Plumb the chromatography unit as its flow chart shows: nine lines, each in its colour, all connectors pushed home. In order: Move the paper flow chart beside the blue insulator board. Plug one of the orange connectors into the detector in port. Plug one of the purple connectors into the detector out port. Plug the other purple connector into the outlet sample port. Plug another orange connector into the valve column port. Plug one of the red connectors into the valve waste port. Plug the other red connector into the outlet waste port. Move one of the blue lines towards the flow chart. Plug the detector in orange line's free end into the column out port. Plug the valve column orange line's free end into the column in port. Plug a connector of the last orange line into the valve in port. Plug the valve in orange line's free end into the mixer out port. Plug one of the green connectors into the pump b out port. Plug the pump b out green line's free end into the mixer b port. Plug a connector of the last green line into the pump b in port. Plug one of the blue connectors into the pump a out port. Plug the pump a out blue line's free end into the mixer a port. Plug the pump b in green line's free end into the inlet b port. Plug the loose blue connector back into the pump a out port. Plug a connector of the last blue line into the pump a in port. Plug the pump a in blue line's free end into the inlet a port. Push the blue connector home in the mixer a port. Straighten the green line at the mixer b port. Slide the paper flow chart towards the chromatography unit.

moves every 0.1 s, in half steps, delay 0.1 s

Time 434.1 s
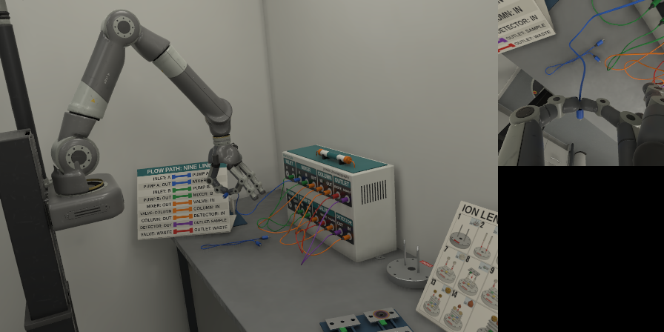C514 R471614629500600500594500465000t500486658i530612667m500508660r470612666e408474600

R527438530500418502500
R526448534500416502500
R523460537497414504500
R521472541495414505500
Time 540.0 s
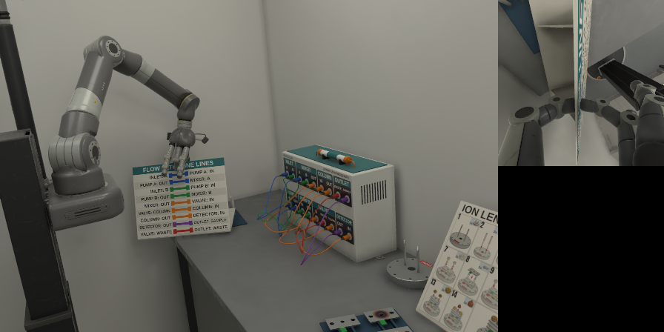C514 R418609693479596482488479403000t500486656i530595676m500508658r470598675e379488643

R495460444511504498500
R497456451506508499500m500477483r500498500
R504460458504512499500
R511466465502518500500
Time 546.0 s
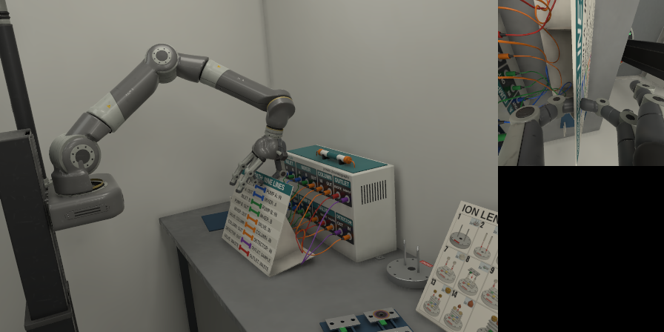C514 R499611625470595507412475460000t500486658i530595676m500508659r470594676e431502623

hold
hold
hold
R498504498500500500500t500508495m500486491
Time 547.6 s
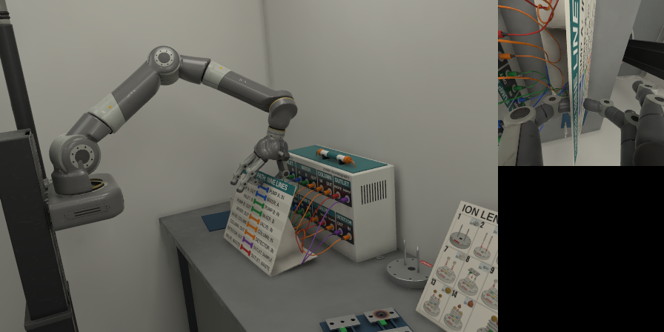C514 R501611627469595507412475460011t500479658i530598674m500514659r470598674e433504623

R513506505498500502500
R511506504498500502500t500501499
R506504503500500502500
Rt500492501i500513493m500509501r500513493
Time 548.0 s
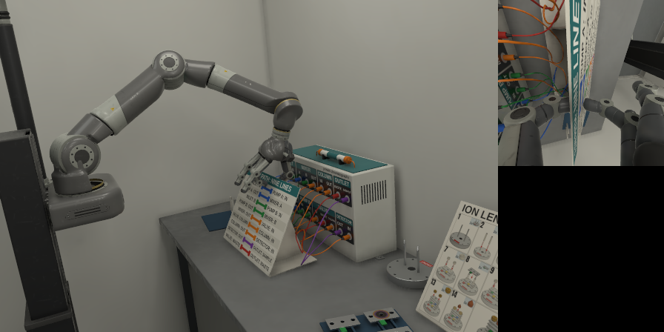C514 R504613628468594506412473460011t500479658i530598674m500514659r470598674e436508623

Rt500490501i500516490r500518490
R500496498t500490500i500516490
R502486498t500493499i500514490r500514490
R509474498t500500499i500510493m500502500r500510492
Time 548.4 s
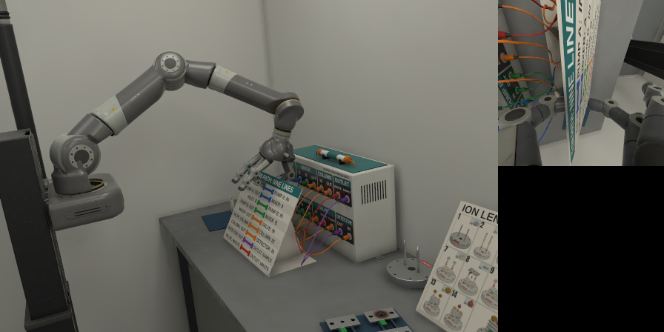C514 R504613628467594506413472460027t500471658i530613666m500522660r470613666e436509622

R513462496t500504500i500507494r500508494
R513462498
R510470500t500505500i500501498
R507470497t500494500i500505496m500509500
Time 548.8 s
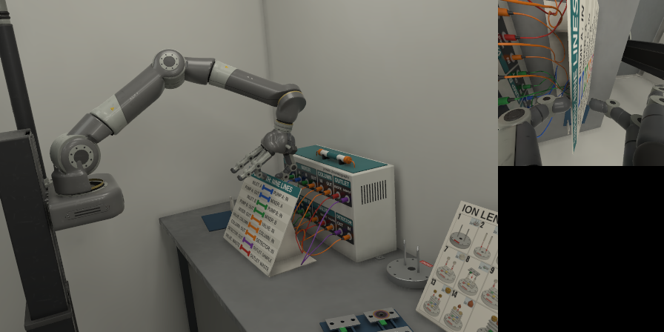C514 R507606627467594506412472460029t500472658i530621660m500524660r470624657e436507620

R505456493500502498500t500486506i500505496m500517509
R498444487501504496500t500480515m500519516r500500499
R483442480502504492500t500472517m500525515
R468444477502506490500t500470511m500527508r500502498
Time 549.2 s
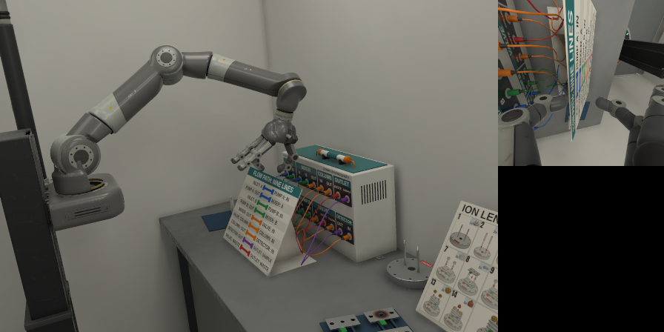C514 R508597626469595507411474462055t500461664i530624658m500539670r470624658e434503618

R452446472502508488500t500470505m500528503r500503497
R445450469503508486500t500471501m500528501r500503497
R443452469503508484500t500477501m500526500r500505496
R445454469501510486500r500503497
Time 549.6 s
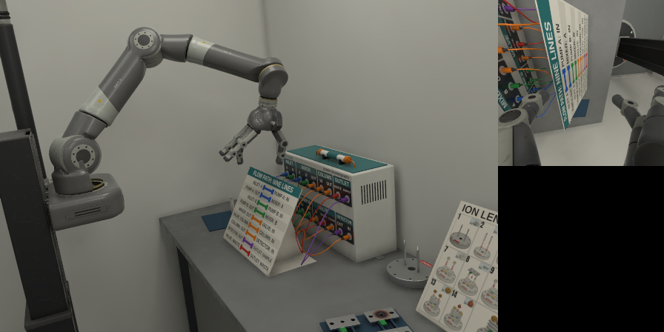C514 R498585620479597511407484466125t500425677i530624657m500574679r470621661e419487616

R445454469501510486500
R448456472500508488500t500495499r500504496
R452460474500506490500
R463470481500506492500r500505496
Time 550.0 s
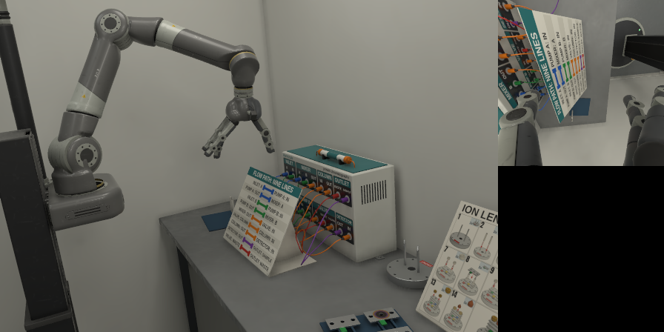C514 R486575614491599513404495473152t500411677i530625657m500591678r470620661e400473607

R478480488499504494500t500498499r500505496
R489490494
Rr500501499
Rr500501499
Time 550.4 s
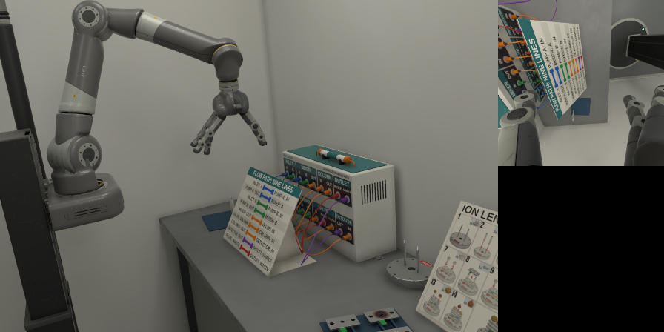C514 R481570610497599514403501476152t500408676i530625657m500591678r470624658e390467599

hold
hold
hold
hold
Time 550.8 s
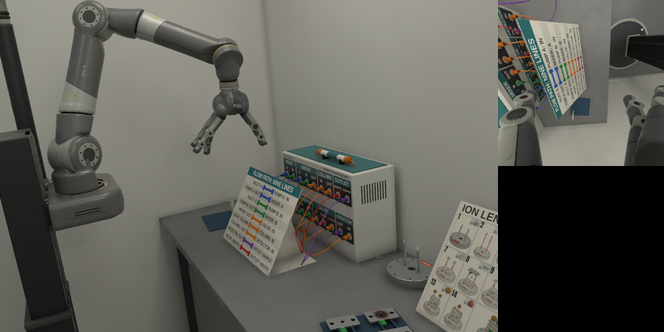C514 R481570610497599513403500476152t500407676i530625657m500590678r470623658e390467600

hold
hold
hold
hold
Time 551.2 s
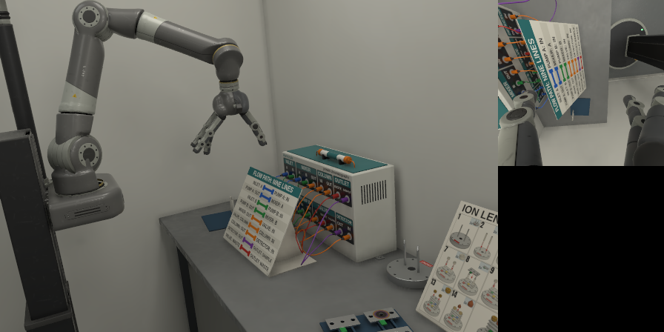C514 R481570610497599513403500476152t500407676i530625657m500590678r470623658e390467600

hold
hold
hold
hold
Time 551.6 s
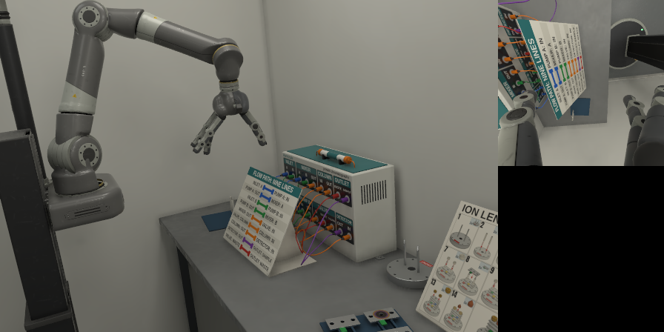C514 R481570610497599513403500476152t500407676i530625657m500590678r470623658e390467600

done
